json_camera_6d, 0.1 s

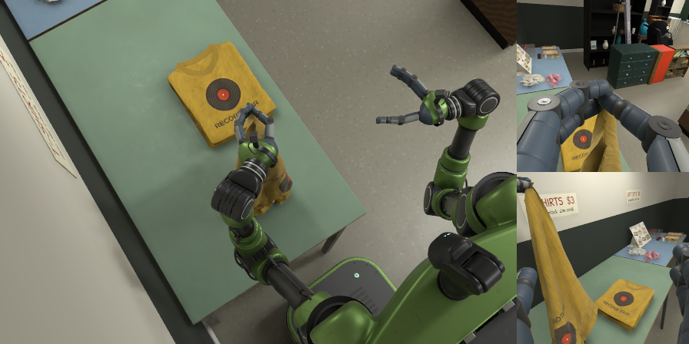R 341 -199 1453, -95 -31 11, 33 -90 28, 126, tips 0 -75 146, 12 74 147, -12 74 147. L -17 -142 1318, -14 -88 46, 99 -15 3, 0, tips 0 4 145, 12 -3 146, -12 -7 147. Base. Camera 2715, -1 -29 -96
{"right": {"position": [0.341, -0.199, 1.453], "rotation": [-0.012, -0.296, -0.955, 0.326, -0.904, 0.276], "gripper": 0.126, "thumb": [0.000, -0.075, 0.146], "index": [0.012, 0.074, 0.147], "middle": [-0.012, 0.074, 0.147]}, "left": {"position": [-0.017, -0.142, 1.318], "rotation": [-0.038, -0.462, -0.886, 0.989, -0.145, 0.033], "gripper": 0.000, "thumb": [0.000, 0.004, 0.145], "index": [0.012, -0.003, 0.146], "middle": [-0.012, -0.007, 0.147]}, "base": [0.000, 0.000, 0.000]}

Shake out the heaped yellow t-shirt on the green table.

{"right": {"position": [0.341, -0.199, 1.453], "rotation": [-0.012, -0.296, -0.955, 0.326, -0.904, 0.276], "gripper": 0.126, "thumb": [0.000, -0.075, 0.146], "index": [0.012, 0.074, 0.147], "middle": [-0.012, 0.074, 0.147]}, "left": {"position": [-0.017, -0.143, 1.316], "rotation": [-0.036, -0.455, -0.890, 0.989, -0.143, 0.033], "gripper": 0.000, "thumb": [0.000, -0.018, 0.132], "index": [0.012, 0.013, 0.137], "middle": [-0.012, 0.013, 0.137]}, "base": [0.000, 0.000, 0.000]}
